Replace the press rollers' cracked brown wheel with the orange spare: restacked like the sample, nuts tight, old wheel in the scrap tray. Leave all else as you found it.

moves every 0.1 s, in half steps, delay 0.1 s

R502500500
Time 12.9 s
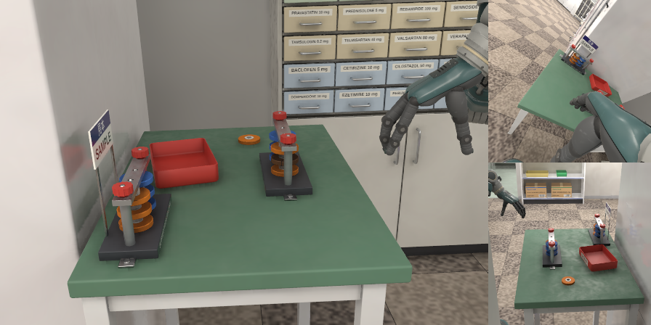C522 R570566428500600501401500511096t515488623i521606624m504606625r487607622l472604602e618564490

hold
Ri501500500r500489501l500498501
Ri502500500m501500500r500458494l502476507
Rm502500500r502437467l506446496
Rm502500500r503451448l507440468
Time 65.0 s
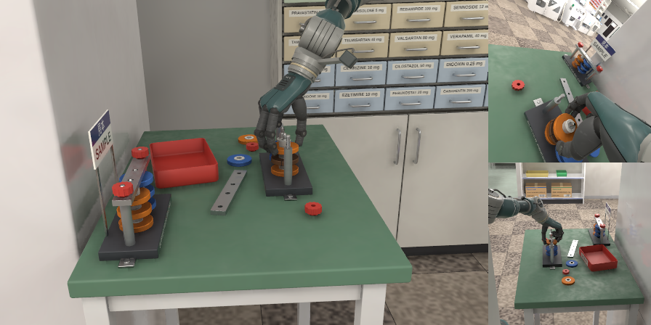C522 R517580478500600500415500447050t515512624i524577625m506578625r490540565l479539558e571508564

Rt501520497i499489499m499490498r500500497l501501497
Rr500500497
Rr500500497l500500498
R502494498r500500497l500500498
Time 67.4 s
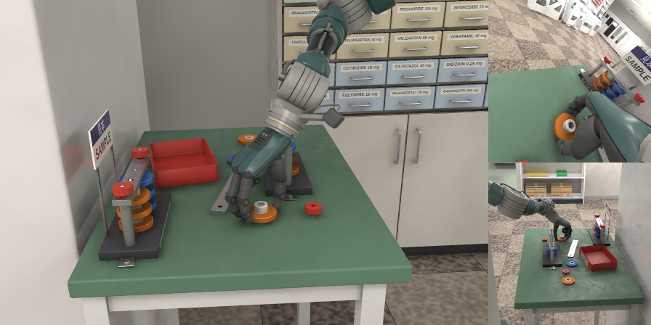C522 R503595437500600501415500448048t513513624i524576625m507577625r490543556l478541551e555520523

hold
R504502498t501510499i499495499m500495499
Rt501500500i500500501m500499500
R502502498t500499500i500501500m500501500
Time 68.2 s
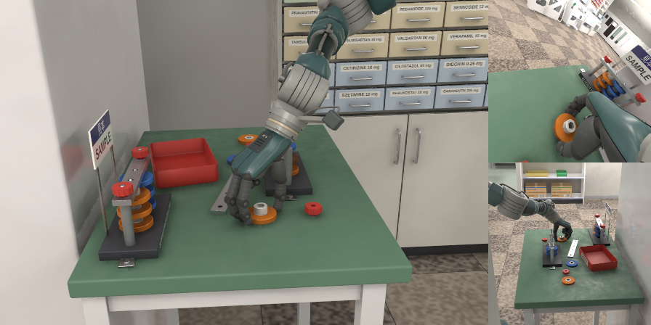C522 R504595437500600501415501448056t514509624i524580626m507581625r490543556l478541551e555520523

R502438500t501492500i500513500m500511500l500498505
R502416506t501495500i500509500r500498507e486456525
R505406514m500503500e487448533
R508408529r500500503l501500502e492444547
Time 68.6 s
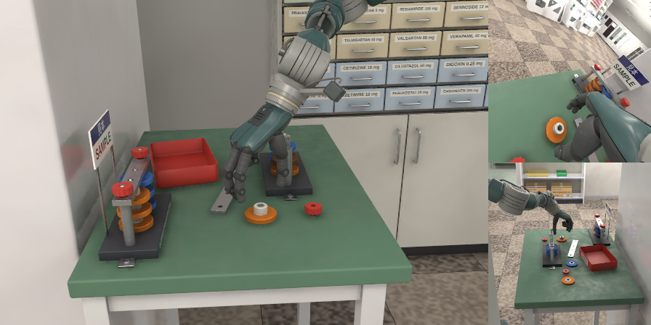C522 R504576439500600500415500448073t515503624i524591626m507591625r490540563l478539556e553512528

R516416547r500500502e501448558
R522438568r500500502l500500502e514458573
R525462582r500500502l500500502e527470582
R526488590i500499500e539484587
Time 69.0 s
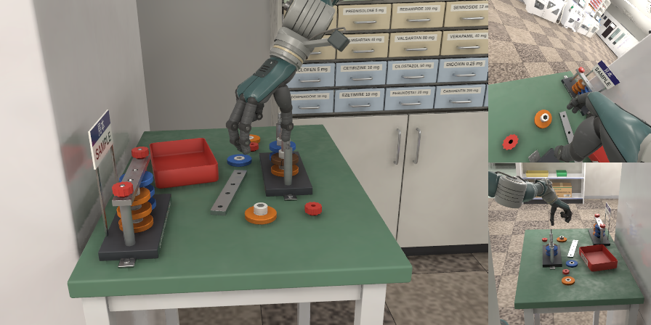C522 R508565453500600500415500448073t515503624i524591626m507591625r490541565l478539558e555503544

R528506592e547492584
R528522592e553500578
R527532588e556504572
R527540584e555502564
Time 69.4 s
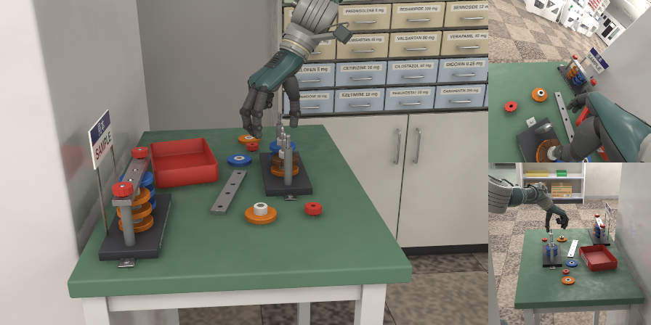C522 R513569474500600500415500448072t515503624i524590626m507591625r490541566l478539559e567502561

R525544578
R519540561
R513534541
R508520519500500500500
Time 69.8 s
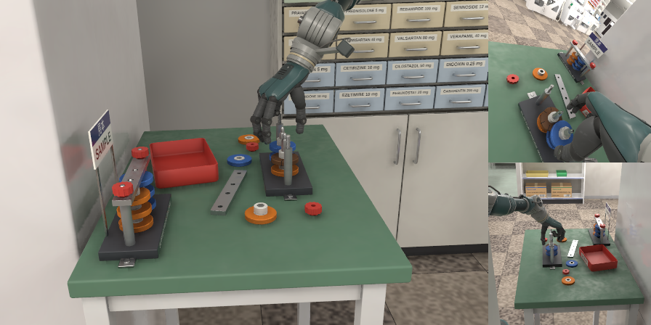C522 R517578488500600500415500448072t515503624i524590626m507591625r490541566l478539559e576504570

R504508506
hold
R502500498
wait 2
R500508496t500505500i500497500m499495500
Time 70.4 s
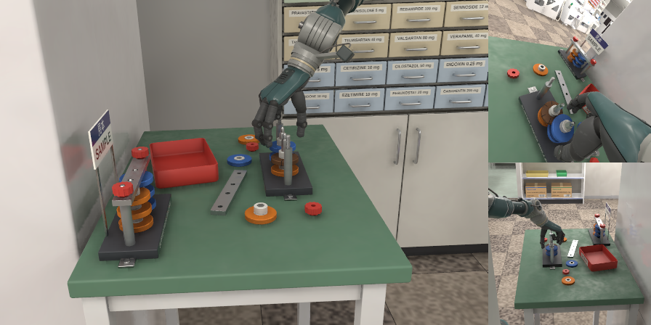C522 R517579489500600500415500448072t515503624i524590626m507591625r490541566l478539559e577504570

R498514496
R500516496t500505500i500497500m500495500
R502514498t500504500i500497500m500495500
R502510498t500504500i500497500m500495500
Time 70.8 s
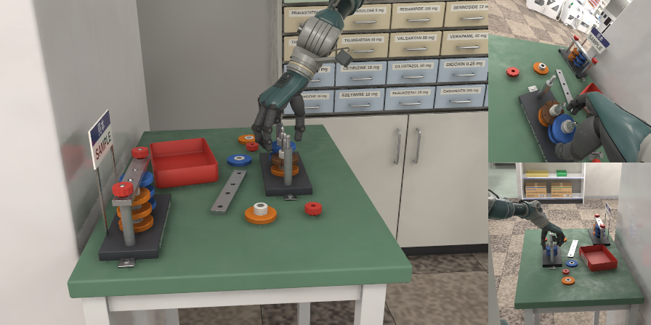C522 R517582488500600500415500447063t515508624i524587626m506585625r490541566l478539559e576506569

Rt500504500i500496500m500495500
Rt500504500i500496500m500495500
R502498498t500504500i500496500m500495500
Rt500499500i500496500m500498500
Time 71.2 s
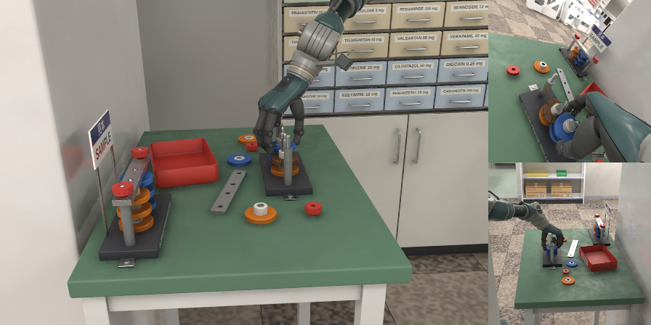C522 R517583489500600500415500448053t515512624i524581626m506579626r490541566l478539559e576507569

Ri500495500m500500499
Ri500494500
Ri500494500
Rt500503500i500498499m500499500
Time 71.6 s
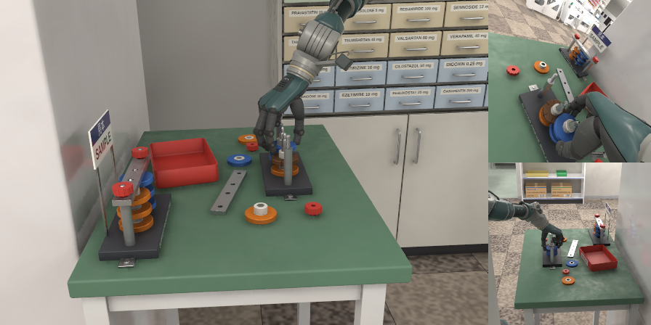C522 R517583488500600500415500448052t515511624i524576626m506579625r490541566l478539559e576506569

Rt501511500i499495499m500495500r500500498l501500499
Rt501518498i499491498m500492499r500500497l501500497
Rt501519497i499490498m500492498
R502496498t501520497i499488498m500490498r500500497l501500497
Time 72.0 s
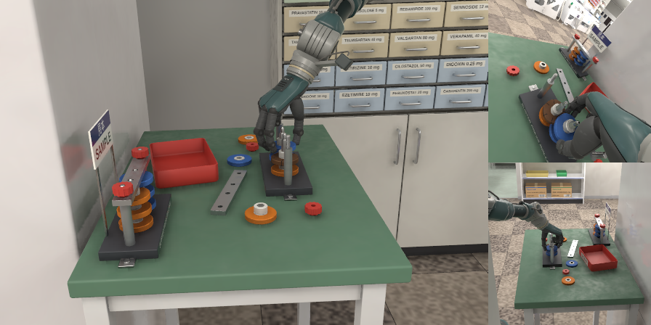C522 R517583489500600500415500448048t515514625i524576625m506578625r490541563l479539557e576506569

R502474498r500500497
R502448498l500500498
R502436500r500500497l500500498
R502430502e499456512
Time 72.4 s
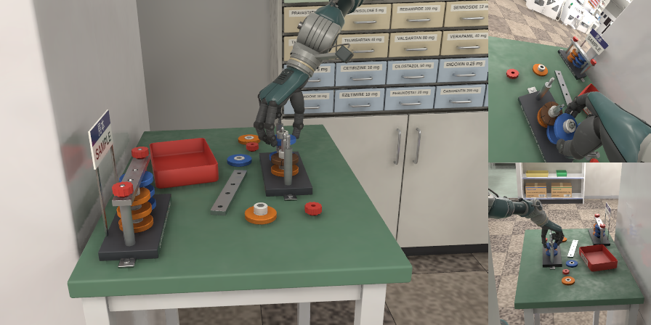C522 R517576488500600500415500448048t515513625i525575625m506577625r490540560l479539554e577502571

R501420510r500501497l500501498
R502418524
R506444550
R508480574r499501499l500501499
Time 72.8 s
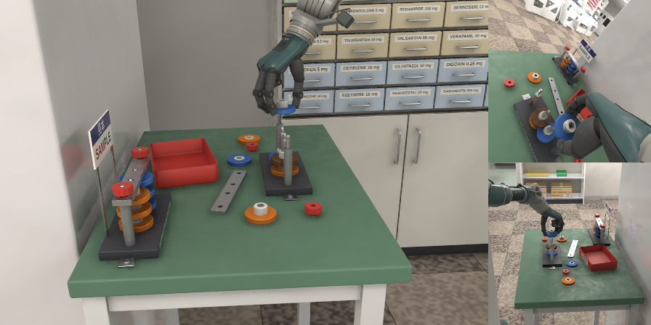C522 R517559495500600500415500448048t515513625i525575625m506577625r491541557l479540552e581492577

R509518586
R507544586e553496530
R507560582r500501499
R506566576
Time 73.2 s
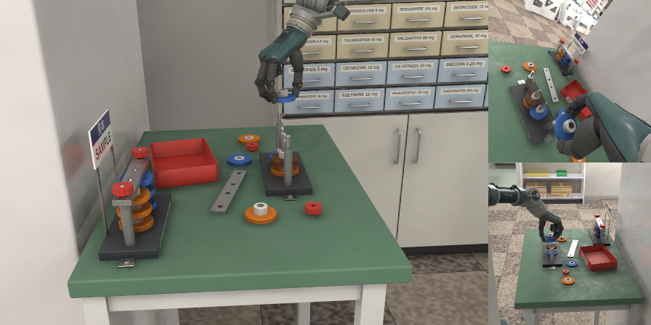C522 R518565512500600500415500448048t515513625i525575625m506577625r490542557l478541551e593491584

R508574570
R507578564500500500500
R507582558
R506582550
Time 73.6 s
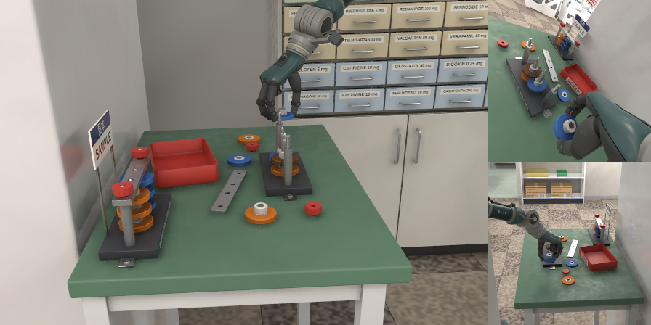C522 R519581528500600500415500448048t515513625i525575625m506577625r490543556l478541551e597496585

R506568528
R503548510
R502526500
R502510498
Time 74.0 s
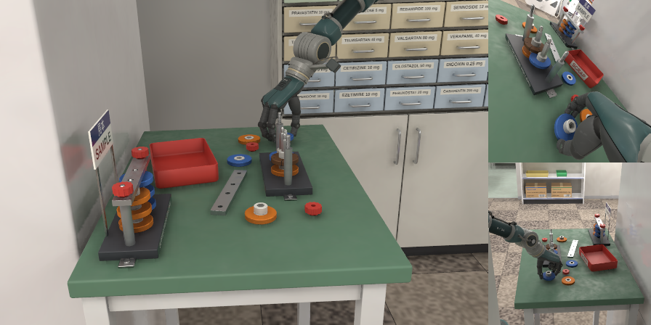C522 R519595533500600500415500448047t515514625i524574625m506577625r490543556l478541551e596500584

hold
hold
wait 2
R504498496
hold
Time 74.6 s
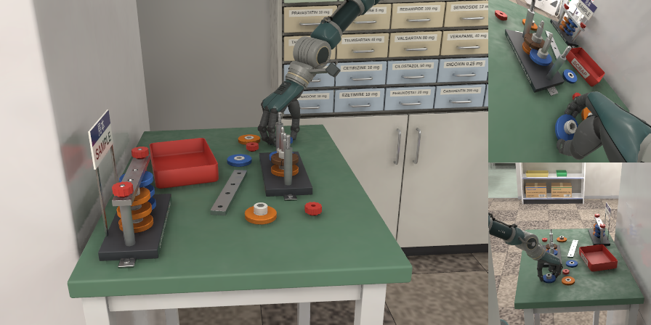C522 R519595534500600500415500448047t515514625i524574625m506577625r490543556l478541551e596500584

R504498496
hold
R502498496
hold
Rt502515498i499493499m500492498
R502500498t500505500i500498500m500497500
R502502498t500499500i500501500m500501500
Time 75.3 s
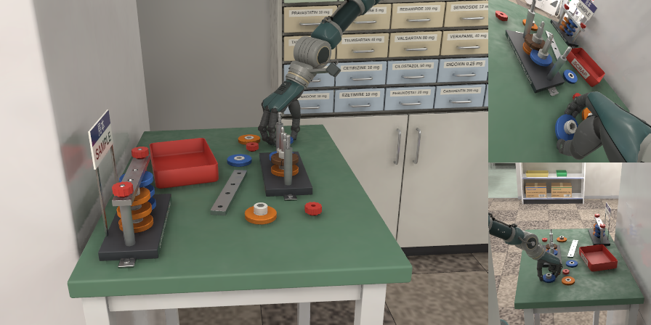C522 R519595533500600500415500448048t515513625i525574625m506577625r490543556l478541551e596500584

Ri500501500m500501500
Rt500499500i500502500m500502500
Rt500498500i500502500m500502500
R504494496t500495500i500507500m500505500r500499501l500499501
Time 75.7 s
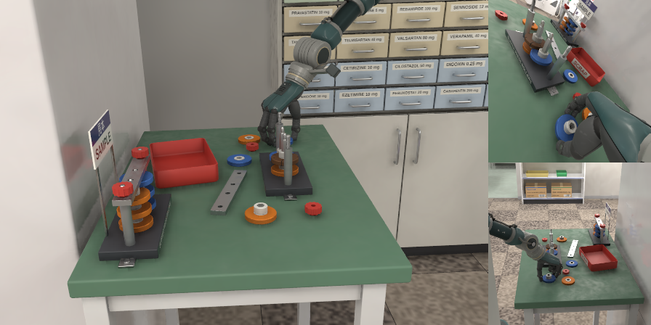C522 R519596533500600500415500448052t515511625i525576625m506579626r490543556l478541551e596500584

R502468496t500491500i499513500m500510500r500497503l500499504e502478506
R501438492t500493500i499512500m500509500r500498506l500499503
R502422472t500497500l501499506
R500422450r500500503l501499504
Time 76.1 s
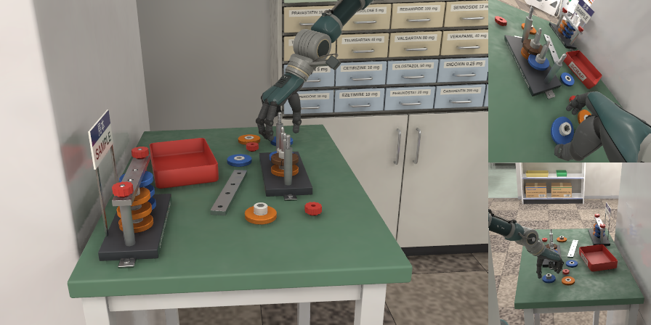C522 R519585531500600500415500448071t515503625i524590626m506589626r490540562l478540556e598495586

R498440426m500501500r500500502l501499504
R496462408r500500502l500500502
R497482398r500500502e450514474
R497494396r500500502
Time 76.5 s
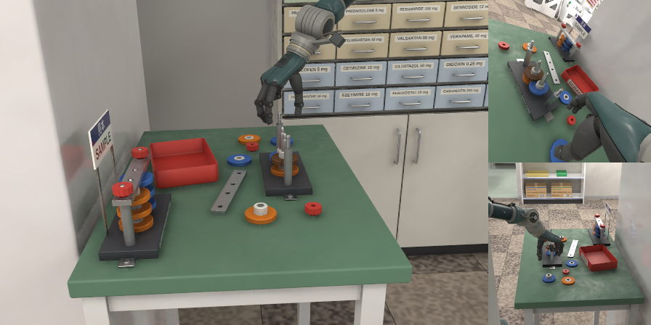C522 R519575513500600500415500448072t515503625i524590626m506590626r490540564l479539559e591496582

R497502396
R497510398r500500501
R497516398
R498520404
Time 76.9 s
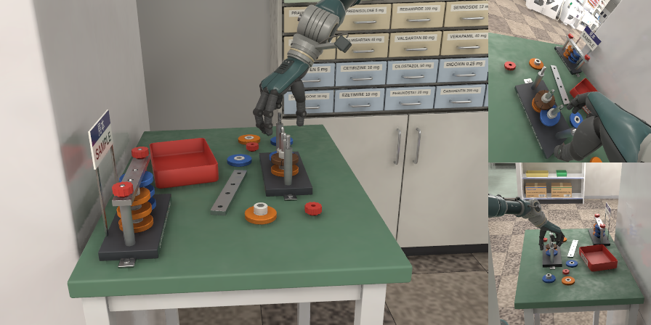C522 R518577491500600500415500448072t515503625i524590626m506590626r490540566l478539560e579504572

R499522422e458530453
R501520446
R500512472
R501506488
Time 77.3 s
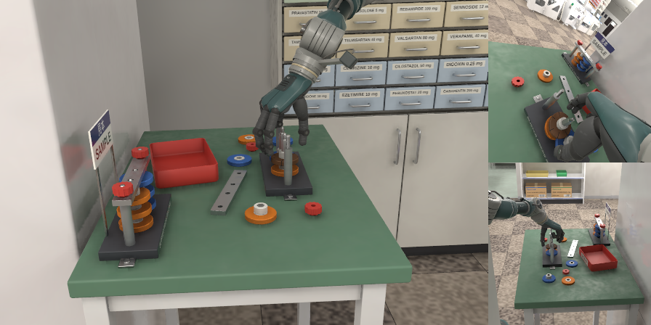C522 R517582478500600500415500448072t515503625i524590626m506590626r490540566l478539560e572510564

hold
hold
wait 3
R502500500
hold
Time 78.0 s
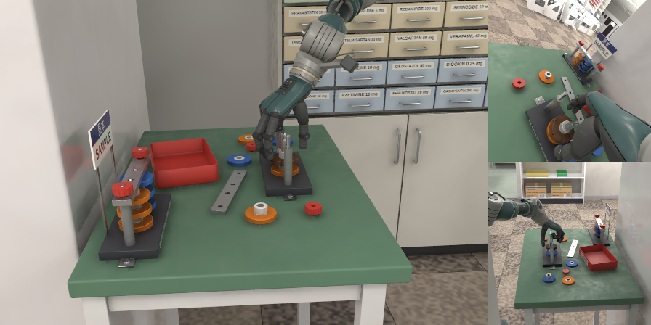C522 R517582478500600500415500447072t515503625i524590626m506590626r490540566l478539560e572510564

hold
hold
R500508496t500503500i500496500m500495500
R500514496
R502516496t500503500i500496500m500495500
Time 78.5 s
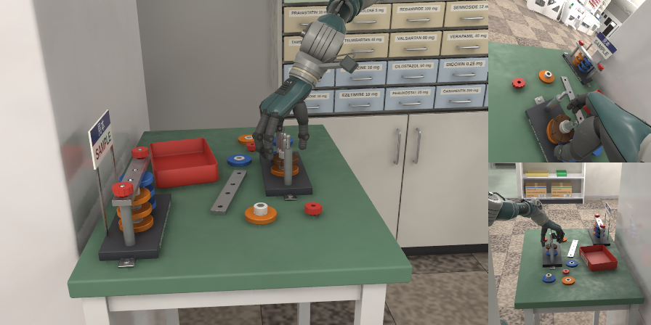C522 R517583478500600500415500447068t515505625i524588626m506587626r490540566l478539560e572511563

R502514498t500503500i500495500m500495500
R502508498t500503500m500495500
Rt500503500i500495500m500495500
Rt500503500i500495500m500495500
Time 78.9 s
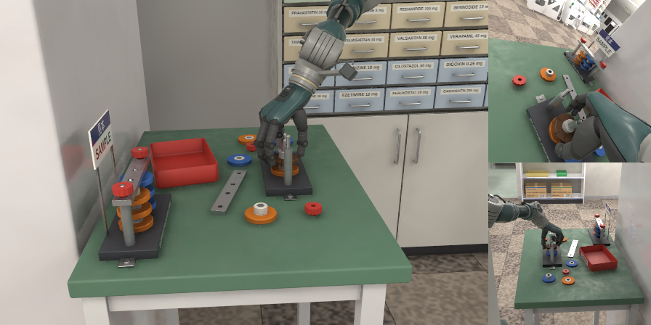C522 R517586478500600500415500447059t515508625i524582626m506581626r490540566l478539560e572512563

R502500498t500503500i500495500m500495500
Rt500504500i500495500m500495500
Rt500504500i500495500m500499500
Rt500499500i500495500
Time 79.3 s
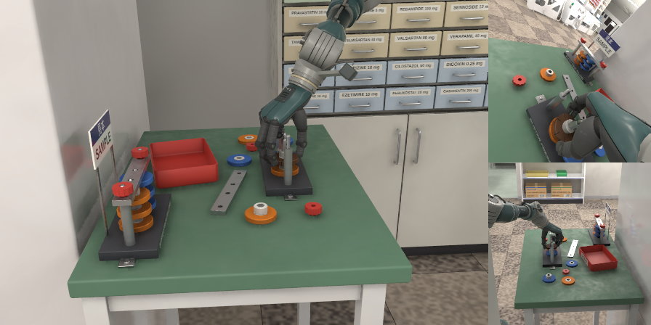C522 R517586478500600500415500447051t515511625i524577626m506577626r490540566l478539560e572512563

Rt500506499i500497499m500495498
Rt501514499i499494499m500492498r500500497l500500497
Rt501520497i499492498m500489497l501500497
Ri499491499r500500497
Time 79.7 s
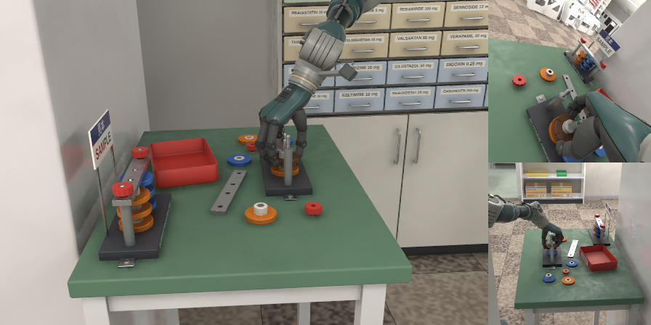C522 R517586478500600500415500447049t515512624i524575625m506576625r490540563l479539557e572512563

Rt501520497i499490498m500488497r500500497l501501498
R502494498l501500498
R502474498r500500497l500500498
R502450498r500500497l500500498
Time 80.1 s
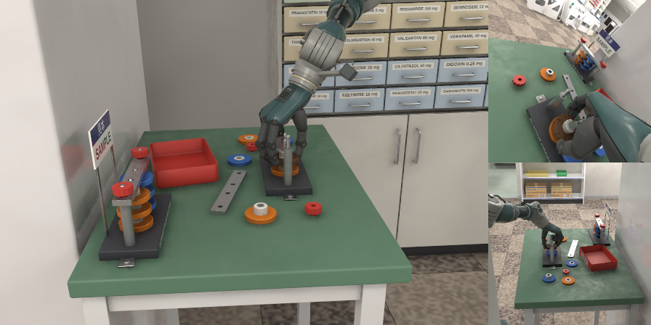C522 R517585478500600500415500448048t515513624i524575625m507576625r490540561l479540555e572511563

R502436498
R500432498r500501498l500501498e493460511
R496424498500510500500e491458507
R488418501500524500500
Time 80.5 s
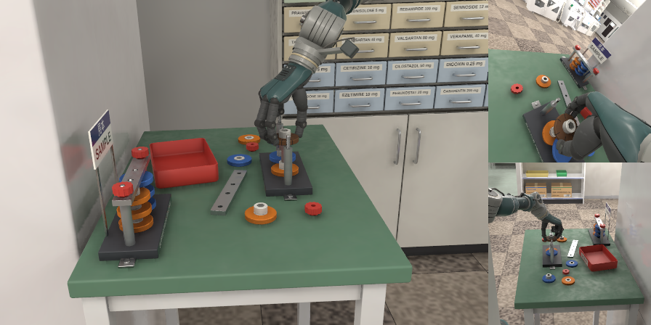C522 R517569478500600500413500450048t515512624i524575625m507576625r490541558l479541552e571503565

R464426503502532500500r500501499l500501499
R438446507502534500500
R414480509500534500500
R405510512500534500500r499501499e466504459
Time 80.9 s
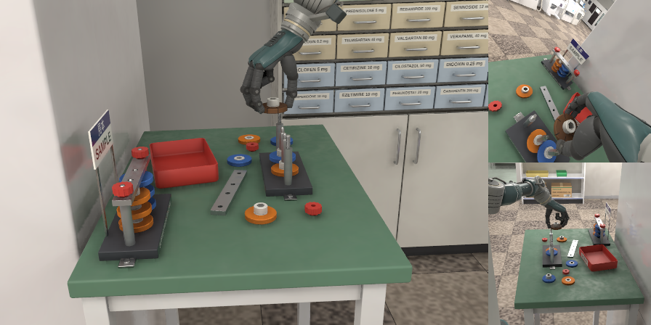C522 R504558480500600500404500473048t515512624i524575625m507576625r490541557l478541552e566500561

R407534514502534500500e466514451
R409544512502536502500e469524446
R413556511500536502500e471532438
R417560511500536502500e472532434
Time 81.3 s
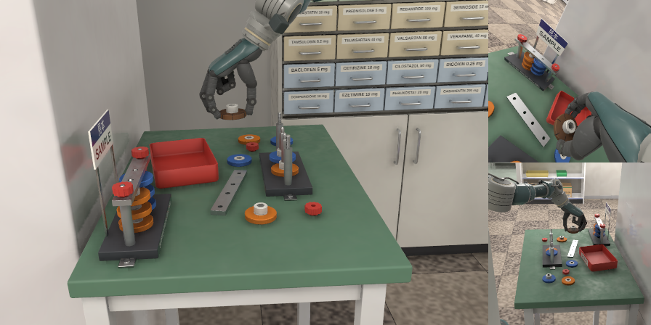C522 R484567483501600500400501499048t515512624i524575625m507576625r490542556l478542551e559504549

R421564511502534502500e472534424
R424566508502534502500e475536416
R440558507502536502500e481532417
R460544503502534502500e488524427
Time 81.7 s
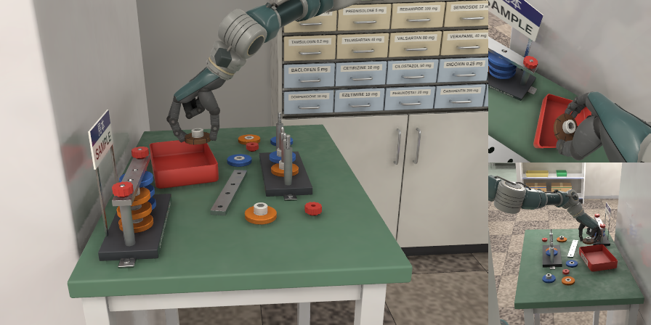C522 R467580485501600500403501526048t515512624i524575625m507576625r490542556l478542551e553511532

R480526502500520502500e492514454
R494510501
hold
R502500500502500502500
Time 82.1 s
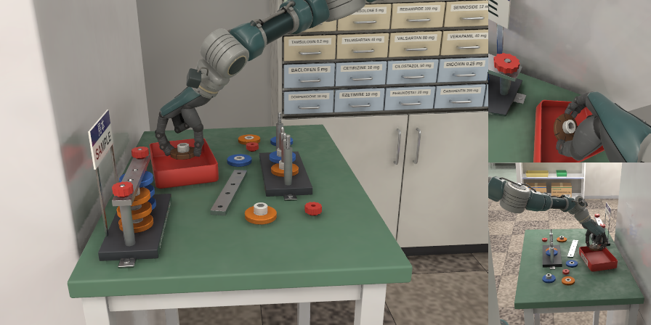C522 R464583486501600499406501534048t515512624i524575625m507576625r490542556l478542551e553512527

hold
R504500496
R504502496
R504522498
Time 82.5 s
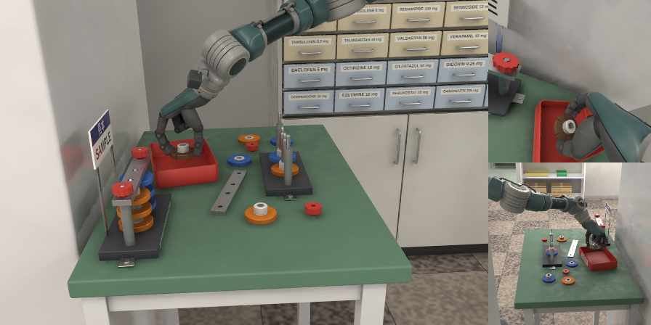C522 R464583486500600500406500534048t515512624i524575625m507576625r490542556l478542551e553513526

R504542498
R502548498
R502538498
R502522498
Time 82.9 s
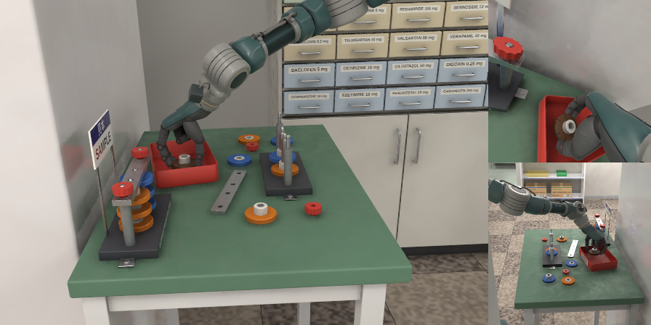C522 R464593485500600500406500534048t515512624i524575625m507576625r490542556l478542551e554517522

R502510500
hold
hold
R504502498t502515498i499493499m499492498r500501500
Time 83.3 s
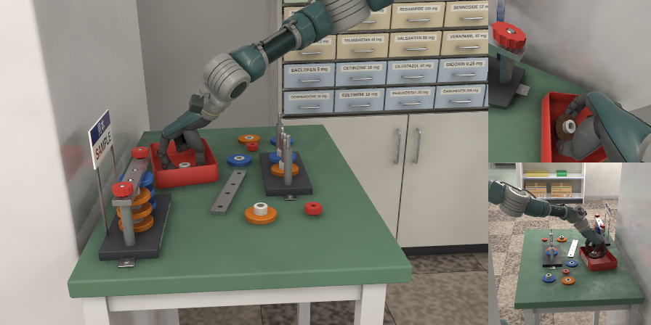C522 R464594486500600500406500534048t515512624i524575625m507576625r490542556l478542551e554518521

Rt500505500i500498500m500497500
Rt500499500i500501500m500501500r500499500
Rt500499500i500501500r500499500
Rt500499500i500502500m500502500
R502498498t500498500i500503500m500503500
R504472500500496500500t500495500i500508500m500508500r500500501l500499501
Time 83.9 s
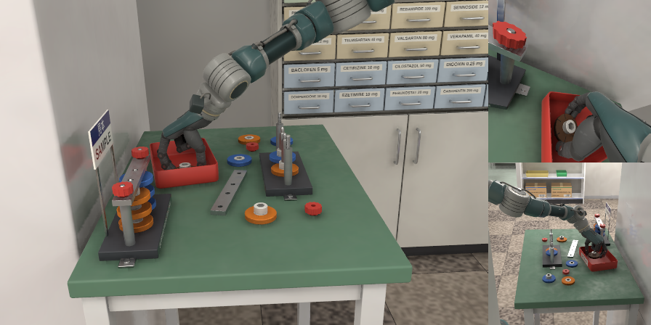C522 R464594486500600500406500534052t515510624i524576625m506578625r490542556l478542551e554518521

R504440504500490500500t500491500i500515500m500514500r500499502l500498504
R516422521500480500500t500494500i500511500m500510500r500499506l500499503e504458574
R532424542500472500500t500498500r500499504l501498503e514456597
R546444564500468500500r500500503l501498503e533464612
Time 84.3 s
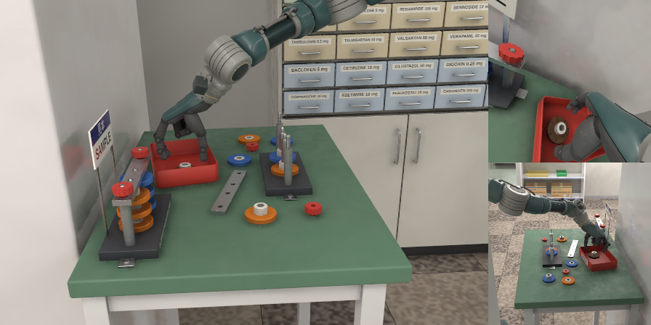C522 R466582489500600501403500524073t515502624i524590625m506590625r490540561l478540555e555511537

R555468578498466498500t500501500r500500502l501499503e545472611
R557488582498466498500r500500502
R559500581500468498500r500500502
R559510581500468498500r500500502l500500501
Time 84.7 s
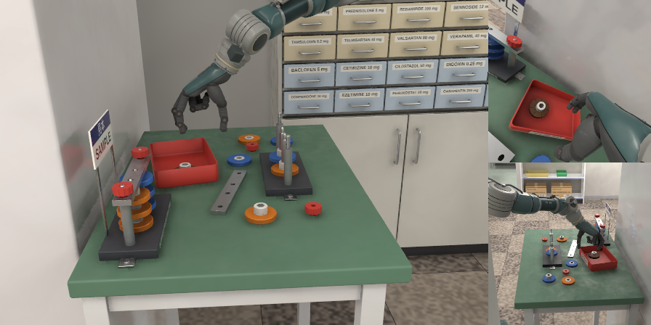C522 R479576508500600500400500496072t515503624i524590625m506591625r490540564l479538558e567506560

R559516581500466500500r500500502l500500501
R557522580498466500500
R557528578498468498500l500501501e554482550
R555538576500468498500e545484538
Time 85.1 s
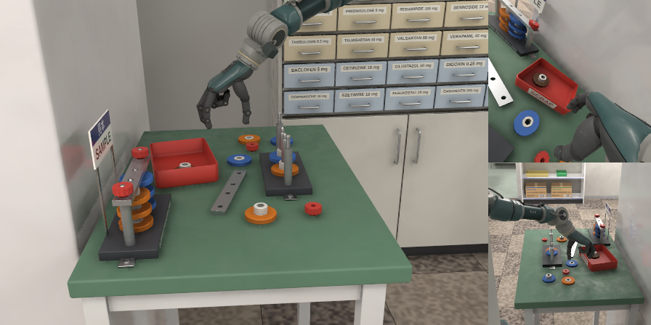C522 R491581526500600500404500472072t515503624i524590625m506591625r490540566l478539559e580503574

R548542570500468500500
R538544551500466500500
R524538528500468500500
R513524511500480500500
